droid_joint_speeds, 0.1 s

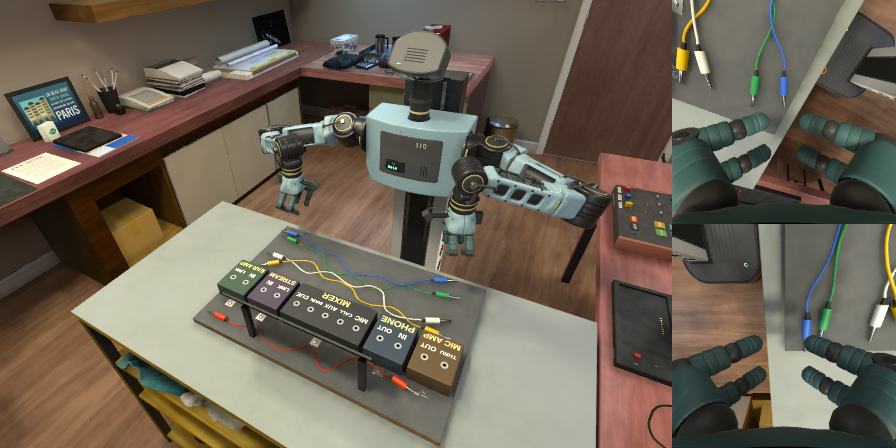R joints 50 73 -36 132 92 -109 54, 354 -277 95, 0 0 -100, 100 0 0, 37, tips 19 -27 113, 19 26 112, -19 26 113, -19 -26 112. L joints 82 62 -63 125 99 -108 88, 375 220 132, 0 0 -100, -91 -41 0, 26, tips 19 21 109, 19 -21 109, -19 -21 109, -19 21 109. Torso joints 573. Base. Camera 1132 319 777, -68 -40 -61, -48 88 -4

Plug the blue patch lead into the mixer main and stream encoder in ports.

[-0.17, -0.11, -0.19, 0.05, -0.30, 0.17, 0.08, 0.31, 0.000, -0.009, 0.011, 0.000, 0.000, 0.000, 0.000, 0.000, 0.000, 0.000, 0.000, 0.000, 0.00, 0.00, 0.00, 0.00, 0.00, 0.00, 0.00, 0.77, 0.000, 0.000, 0.000, 0.000, 0.000, 0.000, 0.000, 0.000, 0.000, 0.000, 0.000, 0.000, 0.000, 0.000, 0.000, 0.00]
